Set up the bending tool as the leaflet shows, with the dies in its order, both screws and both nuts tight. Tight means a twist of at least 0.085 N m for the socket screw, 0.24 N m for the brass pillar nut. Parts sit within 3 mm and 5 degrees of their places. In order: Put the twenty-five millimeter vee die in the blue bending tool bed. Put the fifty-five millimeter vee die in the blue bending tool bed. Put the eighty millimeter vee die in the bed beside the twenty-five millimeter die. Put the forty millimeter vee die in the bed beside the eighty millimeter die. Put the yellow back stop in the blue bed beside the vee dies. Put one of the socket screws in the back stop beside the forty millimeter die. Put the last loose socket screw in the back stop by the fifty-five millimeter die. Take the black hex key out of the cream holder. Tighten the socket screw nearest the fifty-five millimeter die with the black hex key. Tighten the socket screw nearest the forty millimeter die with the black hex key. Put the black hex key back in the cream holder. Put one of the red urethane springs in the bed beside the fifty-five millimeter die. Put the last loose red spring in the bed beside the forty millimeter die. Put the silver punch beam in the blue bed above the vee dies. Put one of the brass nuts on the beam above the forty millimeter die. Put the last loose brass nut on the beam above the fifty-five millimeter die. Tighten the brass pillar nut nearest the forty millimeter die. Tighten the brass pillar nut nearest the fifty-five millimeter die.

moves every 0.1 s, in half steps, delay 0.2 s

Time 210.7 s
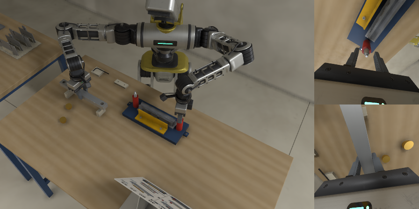C550 R412757478500600500446500416032e385709544 L533747438500600500522500598044e595680473

R584456481 L555460530500504500500e554484534
R586462480 L575470538500506500500e572494543
R589464478 L589480545502506500500e584504552
R589466478 L598488549502506500500e588514562
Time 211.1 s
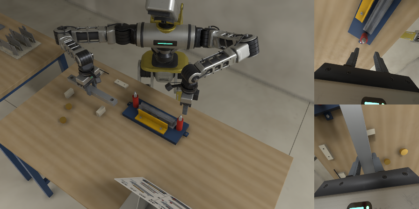C550 R427746474500600500445500416032e386707531 L540735441500600499524501597044e602675479

R590468480e533472420 L603494553500508500500e587522568
R592470479e541470420 L603498553500508500500e584532573
R591474477e547472421 L601502553502506500500e577540576
R591476477e554472424 L601504553502506500500
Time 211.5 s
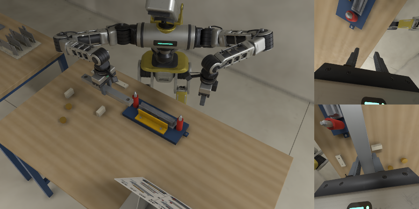C550 R447740469500600500445500416032e392702513 L561732452500600499529501596044e621678493

R592478479 L603508553502506498500
R594480479 L601510553502506498500
R593484477 L591512547502506498500
R591486477 L577514539500506500500
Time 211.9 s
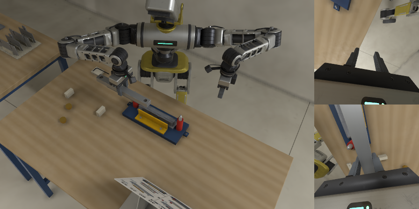C550 R467736465500600501445500416032e404696495 L583732464499600500534501594044e637689511

R592490479 L557512529500506500500
R592496479 L538508519
R582504479 L518504509
R570512484
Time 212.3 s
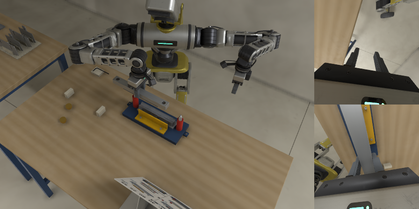C550 R488734460499600501445500416032e421693482 L600735472499600499538501592044e644703525

R551518488 L500500502
R529520492
R511518496e509504496
R502512500e500502500
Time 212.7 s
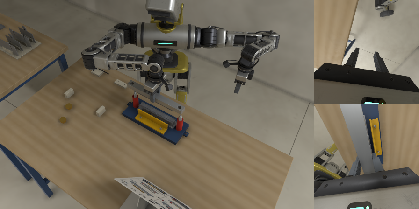C550 R503737456500600500446500416032e435693475 L602736473500600500539500592044e645705527

R500504502e498500500
Re500498500
hold
hold
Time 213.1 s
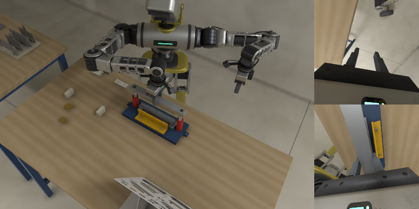C550 R506741455500600500446500416032e436694474 L602736473500600500539500592044e645705527

hold
hold
hold
R498492500
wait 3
R500502502
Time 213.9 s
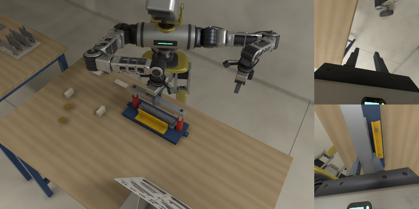C550 R505741455500600500446500416032e436694474 L602736473500600500539500592044e645705527

R500510502
R498514500
R498512500
R500512500
R500512502
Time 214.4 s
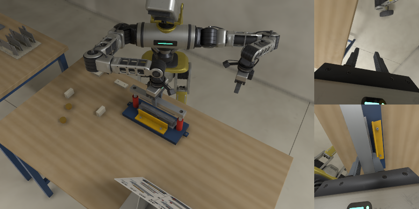C550 R506743455500600500446500416032e436696474 L602736473500600500539500592044e645705527

R500510502
R500506500
hold
hold
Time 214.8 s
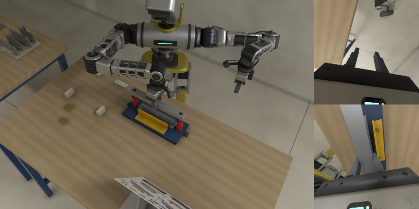C550 R505748456500600500446500416032e436698474 L602736473500600500539500592044e645705527

hold
R500498500
R500504500
R498508500
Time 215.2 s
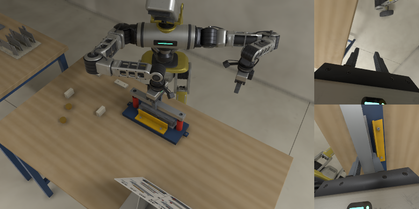C550 R505749455500600500446500416032e436698474 L602736473500600500539500592044e645705527

R498510500
R500508500
R500506500
hold
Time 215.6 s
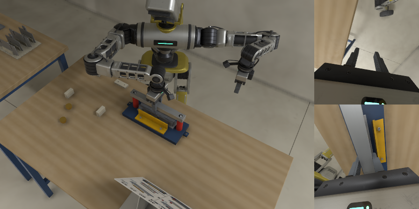C550 R505752456500600500446500416032e435699473 L602736473500600500539500592044e645705527

R498498500
hold
hold
R498504500500500500518
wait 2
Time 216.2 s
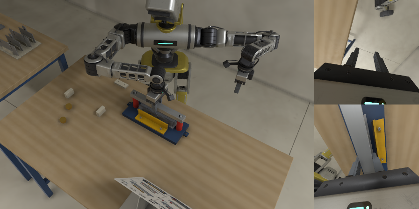C550 R505753455500600500446500416037e436700473 L602736474500600500539500592044e645705527

hold
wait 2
R500490500
R500478500
R502460500
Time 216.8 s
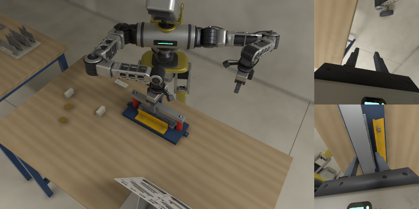C550 R505753456500600500446500416050e435700473 L602736474500600500539500592044e645705527

R498448500
R484444503500498500500
R468448504500496500500
R442462508500492500500
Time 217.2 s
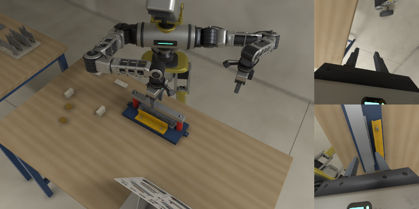C550 R505745456500600500446500416050e436696474 L602736474500600500539500592044e645705527

R418476510500490500508
R398492512500488500500
R389502514500488502500
R385510515502488502500e412514567
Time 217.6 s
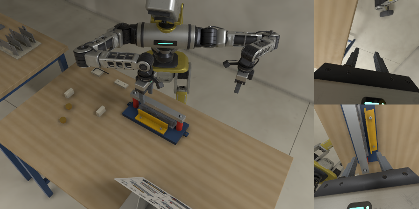C550 R490736457500600499451500413058e425694479 L602736474500600500539500592044e645705527

R385512515502488500500
R387514517500488500500
R387518517500490502500
R387520515500490502500
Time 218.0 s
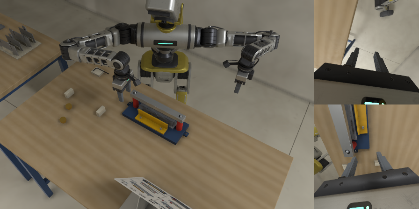C550 R464738461501600500460500408058e405698494 L602736474500600500539500592044e645705527

R387524515500488502500
R387526515500488500500
R389528514500490500500
R389530514500490502500
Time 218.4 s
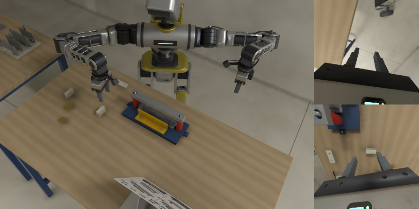C550 R442742464500600500467500406058e392704513 L602736474500600500539500592044e645705527

R391534514500488502500
R391538514500488500500
R393540516500488500500
R403542514500488502500
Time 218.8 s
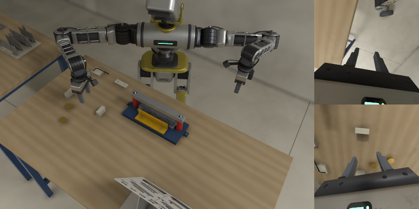C550 R418749467500600500475500403058e386708531 L602736474500600500539500592044e645705527

R416544511500488502500
R438544508500492500500
R458540506500496500500
R480530502
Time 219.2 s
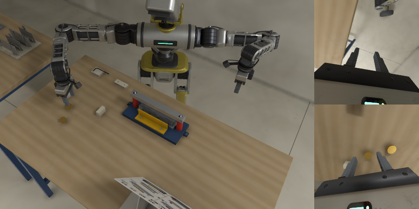C550 R396759470500600500484500401058e385709541 L602736474500600500539500592044e645705527

R494520501
R500508500
hold
hold
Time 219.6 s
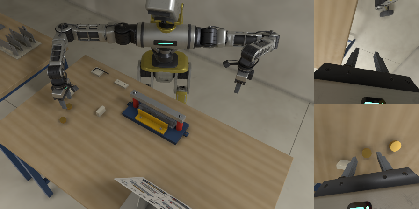C550 R390766471500600500486500401058e385709543 L602736474500600500539500592044e645705527

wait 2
R502506498
R502516498
R502524500
R502528500
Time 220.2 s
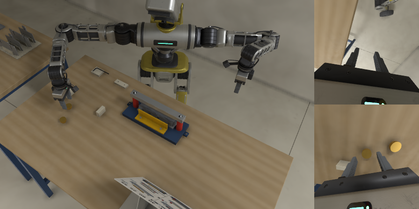C550 R390767471500600500485500401058e385709543 L602736474500600500539500592044e645705527

R502524500
R500518500
hold
R500502500
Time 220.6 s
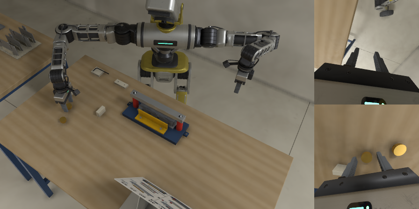C550 R391772471500600500485500401058e385710542 L602736474500600500539500592044e645705527

R500500500500500500460
R500500500500500500460
R500500500500500500460
R500500500500500500469
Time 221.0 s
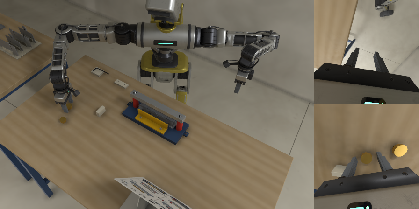C550 R391773471500600500485500401043e385710542 L602736474500600500539500592044e645705527

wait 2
R500490500
R500478500
R502462500
R508448498498498500500
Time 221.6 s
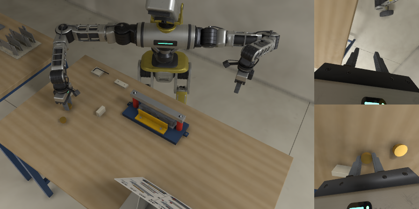C550 R391772471500600500485500401031e385710542 L602736474500600500539500592044e645705527

R525442495
R547442490500496500500
R570448484502494500500
R589454478502492500500
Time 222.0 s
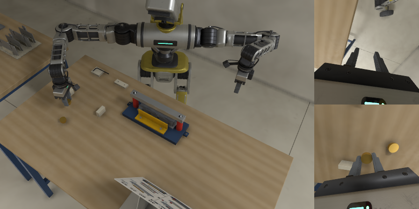C550 R393762470500600499486499401031e385709543 L602736474500600500539500592044e645705527

R603458475500492500500e506488440 Le500502500
R607462474500492500500
R607466474500492500500
R609470476500492498500
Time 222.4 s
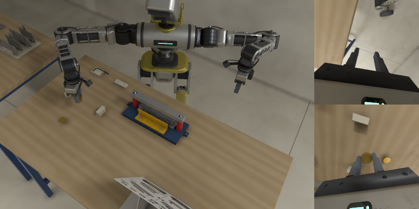C550 R409752467500600500491500400031e386708532 L602736474500600500539500592044e645705527

R611470473500492498500
R611472473500492500500e539478412
R611474473500494500500e546474415
R611476475500494498500e555476417
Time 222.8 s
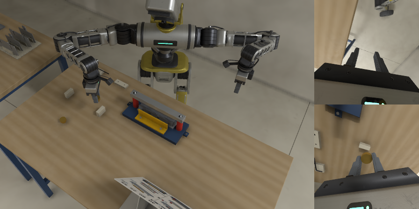C550 R436744460500600500498500400031e391705514 L602736474500600500539500592044e645705527

R611478473500492498500e563476420
R611478473500492500500
R611480473500492500500
R613482475500492498500
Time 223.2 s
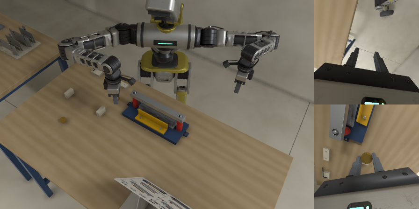C550 R461739454500600500503500400031e404699495 L602736474500600500539500592044e645705527

R613484475500492498500
R613484473498492500500
R613486473498492500500
R611490475500492498500
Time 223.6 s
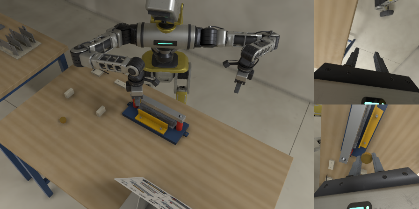C550 R483735449500600501508501400031e423695480 L602736474500600500539500592044e645705527

R611494473500492498500
R611496471498492498500
R601504475498492498500
R585512479498492498500
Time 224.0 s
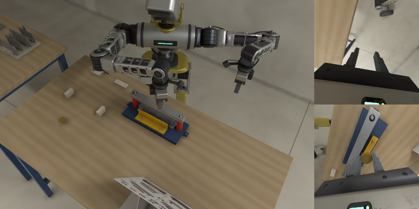C550 R511732443500600501515501401031e447692472 L602736474500600500539500592044e645705527

R560520484
R536526489500498500500
R515524493500498500500
R504518497
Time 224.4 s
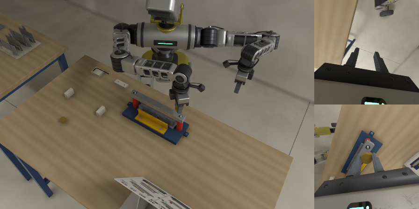C550 R531735439500600500520500402031e467693471 L602736474500600500539500592044e645705527

hold
R498502500
hold
hold
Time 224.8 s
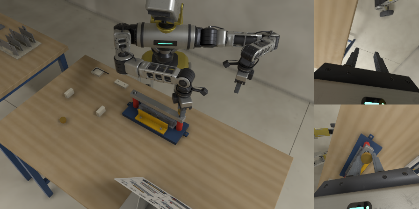C550 R533739438500600500521500402031e470695471 L602736474500600500539500592044e645705527

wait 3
R500504500
R500510500
R500512500
R500512500
R500510500
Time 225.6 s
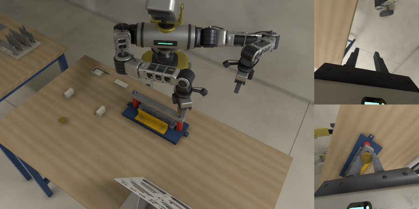C550 R533740438500600500521500402031e469695471 L602736474500600500539500592044e645705527

R500508500
hold
hold
R498504500500516500500
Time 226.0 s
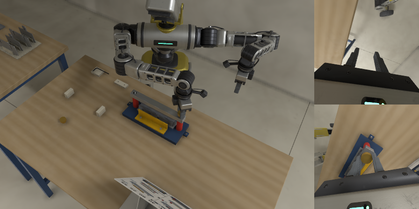C550 R533742438500600500521500402031e469696470 L602736474500600500539500592044e645705527

R498504500500532500500
R498504500500538500500
R498504500500538500500
R498504500500538500500
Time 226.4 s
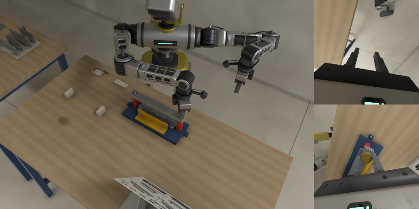C550 R533742438500600500510500400031e469696470 L602736474500600500539500592044e645705527

R498504500500538500500
R498504500500538500500
R498504500500538500500
R498504500500538500500
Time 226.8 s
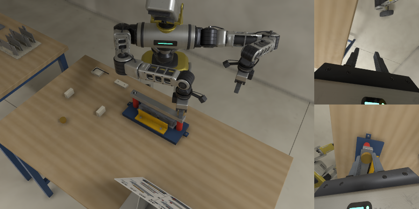C550 R533742438500600500481500402031e469696470 L602736474500600500539500592044e645705527

R498504500500538500500
R498504500500538500500
R498502500500538500500
R498502500500538500500
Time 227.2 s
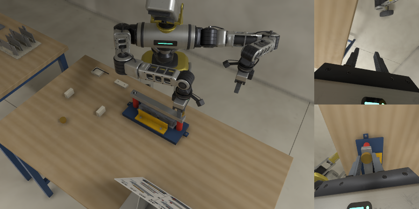C550 R533742438500600500457500410031e469696471 L602736474500600500539500592044e645705527

R498502500500538500500
R498502500500538500500
R498502500500538500500
R498502500500538500500
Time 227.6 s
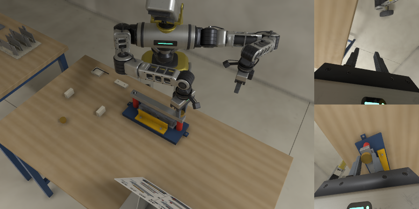C550 R533742438500600500431500428031e469695471 L602736474500600500539500592044e645705527

R498502500500538500500
R498502500500538500500
R498502500500538500500
R498502500500538500500
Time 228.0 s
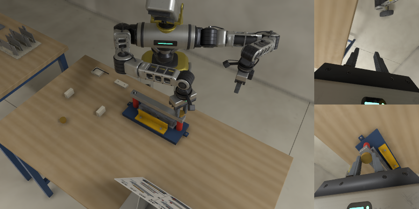C550 R533742438500600500413500450031e469695471 L602736474500600500539500592044e645705527

R498502500500534500500
R498502500500520502500
R498502500500508500500
hold
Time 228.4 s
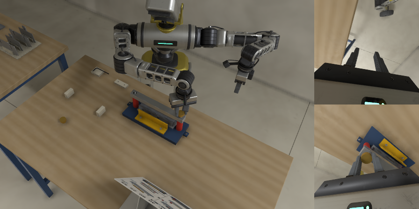C550 R533742438500600500403500476031e469694471 L602736474500600500539500592044e645705527

hold
R498502500500500502514
hold
hold
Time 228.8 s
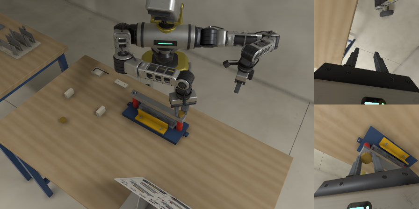C550 R533742438500600500402500479031e469694471 L602736474500600500539500592044e645705527

hold
hold
hold
R502490500
R500478500 L498500498
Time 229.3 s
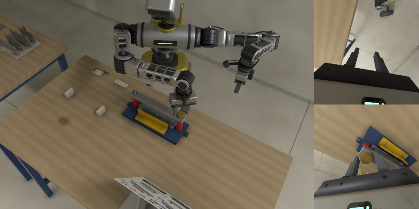C550 R533742438500600500402500479045e469694471 L602736474500600500539500592044e645705527

R496466501500498500500 L486498493500498500500
R488458500500496500500 L471494486500496500506
R467456500500492500500 L450490473500492500500e485450458
R446464505500484498500 L429486463500488500500
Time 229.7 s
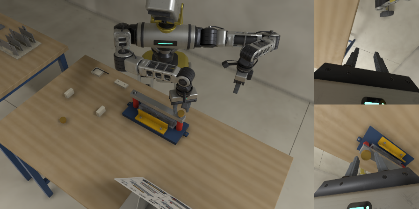C550 R532736438500600500402500478045e469692471 L600735472500600500538500593044e644704526

R420480506500478500500 L413482454500486500500
R401494506500474500513e403496505 L402480450500486500500
R391504508502470500500e393502514 L400478449500486500500
R385508509502470500500 L398480449500486500500
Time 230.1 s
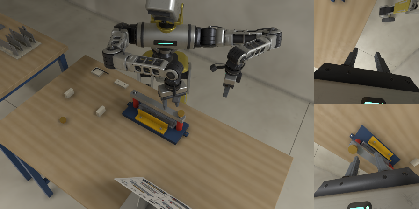C550 R518730439500600499406500465045e458688472 L584732464500600500529500596050e639691513

R385512509502472502500 L397484447498488502500
R387514509500474502500 L399484445498488502500e415456432
R387516509500474500500 L399490447498486500500e410462437
R385518509500474500500 L400498449498486500500e406476441
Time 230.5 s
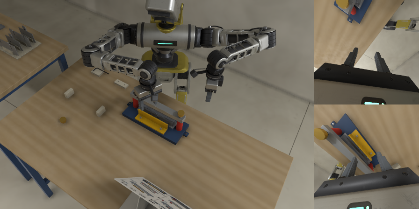C550 R493732441500600500416500445058e434690476 L561728452500600500519500598050e623677495

R387520509502476502500 L407508452500486502500e414490448
R389522508502476502500 L420518457500488502500e424500456
R389524508500476500500 L443526469498490500500
R387524509500476500500 L463528481498494500500
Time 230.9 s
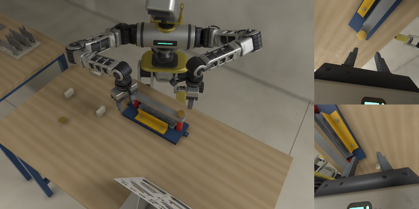C550 R468736443500600500429500430058e414695486 L540728442500600501509499600050e602672482

R389524508500474502500 L482524489
R389528508500474502500 L495518495
R389530508500474500500
R389530508500474500500
